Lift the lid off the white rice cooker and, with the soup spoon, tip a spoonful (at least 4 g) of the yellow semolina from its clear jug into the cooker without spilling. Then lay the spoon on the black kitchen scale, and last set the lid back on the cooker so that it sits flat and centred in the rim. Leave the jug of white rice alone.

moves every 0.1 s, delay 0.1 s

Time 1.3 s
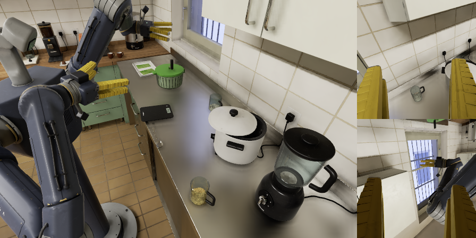C537 R446573405544510589414477545110e435633299 L493566525599511494493510401110e445525450

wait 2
L500500502501499500500
L500501505503499500500
L499501509504498500500
L499501513506497500500
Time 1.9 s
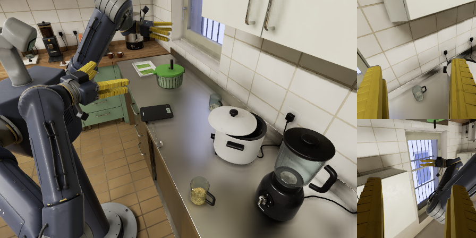C537 R446573405544510589414477545110e435633299 L493567527599512496495514401110e447525451

L498501517508496500500
L498501520510495501500e517513506
L497501523512494501500e520516506
L497501525514494501500e520517508
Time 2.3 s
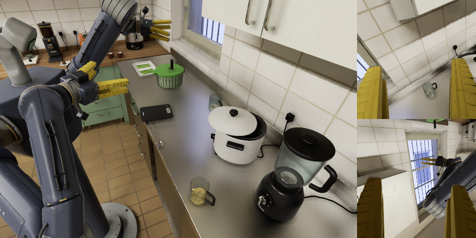C537 R446573405544510589414477545110e435633299 L492567535599513504501527404110e453530454

L496500528516493501500e520517510
L494499530519493502500e522520511
L493498531521492503500e524524512
L492496532523492504500e525527513
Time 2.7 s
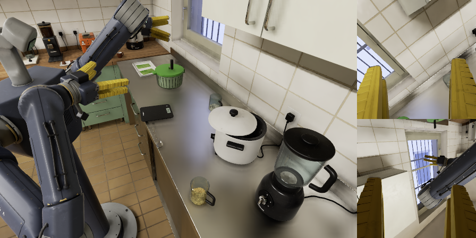C537 R446573405544510589414477545110e435633299 L490567545598513515507548413110e459535457

L491494532525492505500e526529514
L490492531527492506500e526532515
L490489530529492508500e526535516
L490486528531492509500e525538518
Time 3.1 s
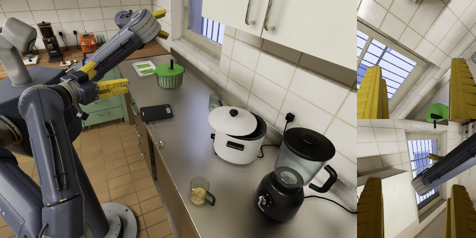C537 R446573405544510589414477545110e435633299 L486563560594512533510581442110e472551465

L490483525534492510500e524540519
L491481522536493512500e523543521
L492477517538493515500e521545524
L493474512541494518500e519547526
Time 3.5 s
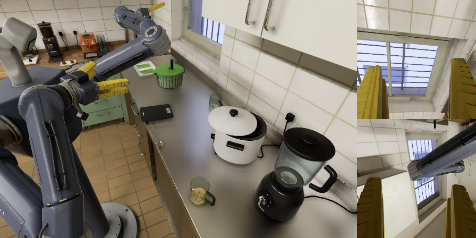C537 R446573405544510589414477545110e435633299 L482555569588508547496599489110e481568474

L494471505543494520500e516548529
L498470498545495523500e513550532
L504470490547496526500e509551533
L510472484548497528500e505551536
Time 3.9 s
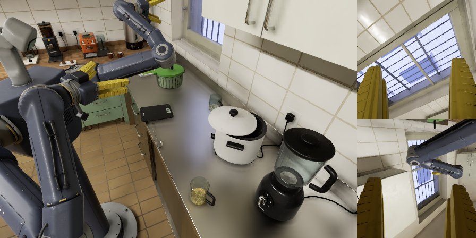C537 R446573405544510589414477545110e435633299 L481543569582503558463580548110e487588487

L515474480550497529500
L518476479553496530500
L519477478554497528500
L519480477553498526500e487541548
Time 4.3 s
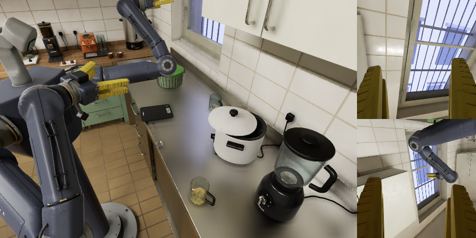C537 R446573405544510589414477545110e435633299 L487534561579495561440517578110e487603499

L520484475551498524500e483536546
L524489471550499523500e480532545
L527496468549500524500e477529545
L530504466548501524500e474525544
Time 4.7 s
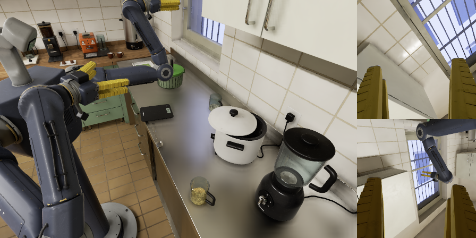C537 R446573405544510589414477545110e435633299 L496528550581481555445442561110e480618519

L533513464547502525500e472522543
L534521464546502525500e471518542
L534529464545503525500e469515540
L533537466544505525500e468511538
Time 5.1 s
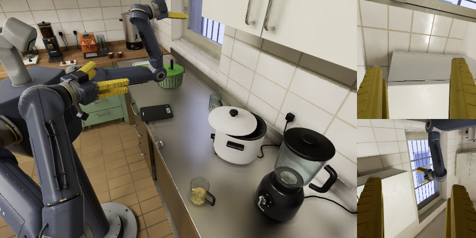C537 R446573405544510589414477545110e435633299 L510535535589480541475403506110e470627536

L532544469542506525500
L529549472540507524500
L526554475538507524500
L522558479535508524500
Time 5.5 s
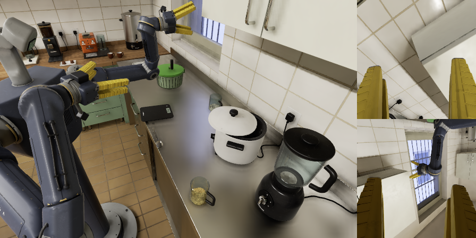C537 R446573405544510589414477545110e435633299 L523554523596493526507414450110e457631551

L518560483533509523500
L513560487531509522500
L509560490528510521500
L506558493525510520500
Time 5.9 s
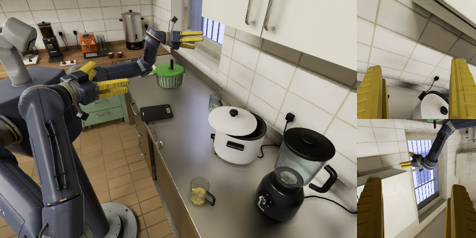C537 R446573405544510589414477545110e435633299 L530579516597514517522452415110e445629561

L502556496523509519500
L499553499521509518500
L497550501518509517500
L495546502516508516500e482486513
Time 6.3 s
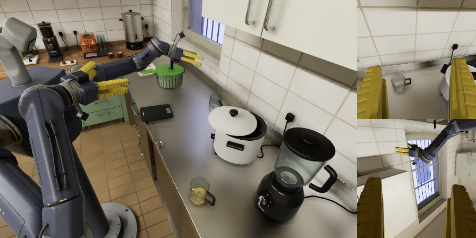C537 R446573405544510589414477545110e435633299 L531602515593534513518488402110e436626568

L493541502514508514500e484486510
L492535503512507512500e486489508
L493531504509506511500e489491506
L494525504508505509500
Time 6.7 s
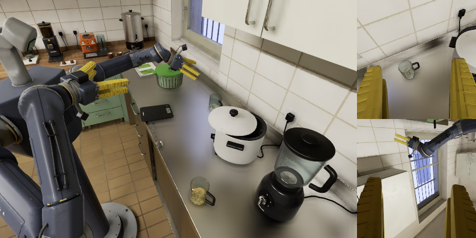C537 R446573405544510589414477545110e435633299 L528620516586550512507512401110e428620573

L494521503506504508500
L495515503505503506500
L497510502503502504500
L498506501
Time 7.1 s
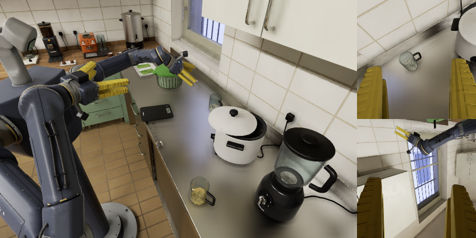C537 R446573405544510589414477545110e435633299 L526626517582556512501519402110e426618575

hold
hold
hold
R502508504499501505500 L504499494500500502500
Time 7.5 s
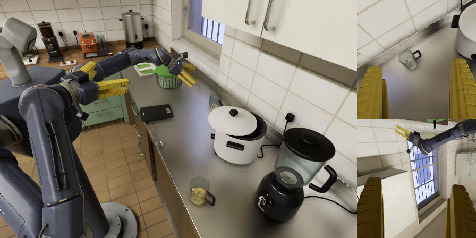C537 R446573405544510589414477545110e435633299 L525627518582557512501520402110e425618575

R504518508499502512500 L509499486500501504493
R509534515498504523500 L518499473499502507500
R512548521497507531500 L523497463498502509487
R514556525496511536500 L528496454498502510500
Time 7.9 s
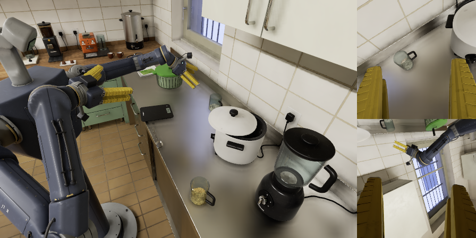C537 R449586411544525586427454551110e438634303 L532627508576564509496518402109e441629564

R514559527496513538500 L530496451498503511481
R514560527495516537500 L529496450497503511500
R514560526494519536493 L529496451497503511493
R514560526494522534500 L529496451497503511500
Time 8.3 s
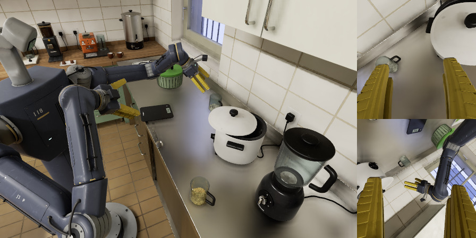C537 R455611422541553575472430565110e443636314 L544625487565576503490513401085e464630543

R514560526494523533486 L529495451497503511493
R514560527493525531500 L529496451497503511500
R514559526492528530485e513490531 L529496451497504510493e531487444
R514559526492530527500e514476526 L529497452497504510500e527488443
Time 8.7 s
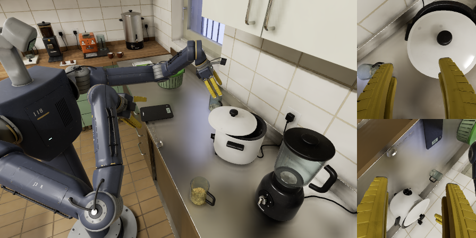C537 R461636434534576555529436571090e448638329 L556623467552586497483507402073e479623520

R515559525491531525485e513474529 L528499454496503510496e523487443
R514559526491532522500e513476536 L526506462497502508500
R514558526490532520487e511483543 L522514472498502505500
R513556523489530517500e508490545 L515517485499501502500
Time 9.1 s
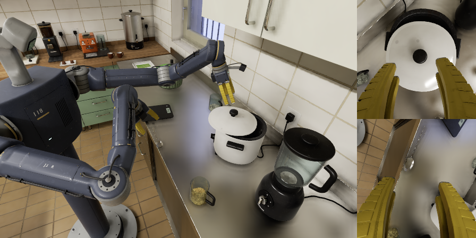C537 R466658443527590534571458556074e452630339 L566624452540591493479501402070e486619503

R513554520489526515495e505498545 L508515495
R512551517489519513500 L503509501
R511549514490512511500
R510546510491506511500
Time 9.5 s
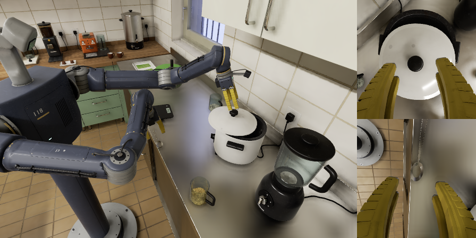C537 R471680451514598511593483534065e455629357 L569629449539592492479500402070e487621497

R509541507492502510500
R507530505494501507500
R505519504497500504500
R502509502499500502500
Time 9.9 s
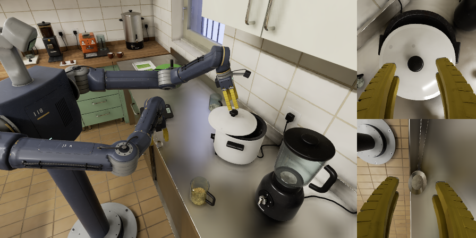C537 R475695454501600500595499531065e453635369 L569629449540591492479500402070e487621497

R501503500
hold
hold
R500500500500500500496
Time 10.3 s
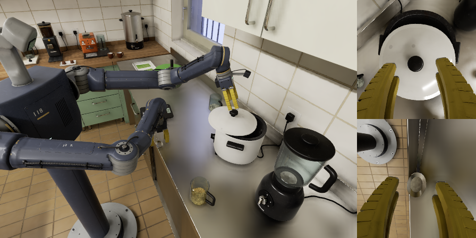C537 R475697454500600500595500531065e453636371 L569629449540591492479500402070e487621497

R500502500
R500504499500499500493
R501505499
R501505498
R500505499
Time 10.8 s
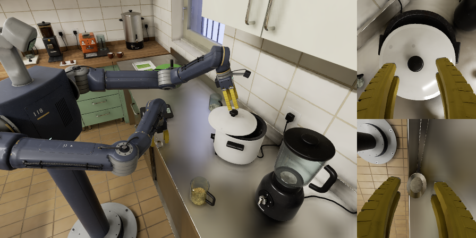C537 R475698454500600500595500532059e453636370 L569629449540591492479500402070e487621497

R500505499
R500505500
R500505500
R500505500
